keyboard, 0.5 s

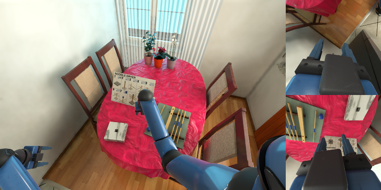R -8 687 530, -9 96 28, -99 -7 -10, 50. L -509 714 267, 7 91 40, -2 40 -91, 62. Base. Head -14 45. Camera 1002, 0 70 71, 100 0 0

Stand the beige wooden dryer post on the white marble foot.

R> d125 r4 w74 e15 l2 x1 L> d27 r29 w62 i15 q16 l24
